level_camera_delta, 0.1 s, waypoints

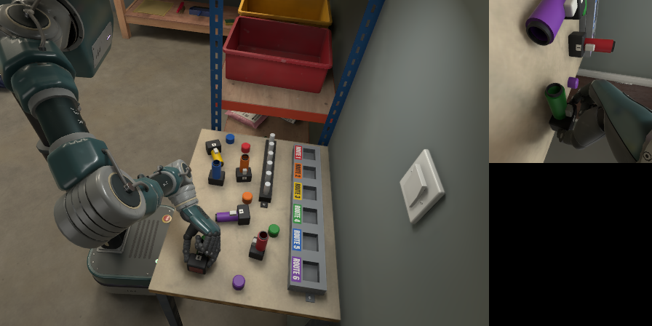R -63 749 322, -16 62 -77, 98 0 -20, 27, tips 16 16 124, 16 74 125, 6 43 70, -10 40 62, -21 39 56. Base. Camera 786, 5 75 66, 100 -7 0

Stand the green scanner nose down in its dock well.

R504474502504505494485t502530493i503471491m500500497r500500497l500501498 B499500500
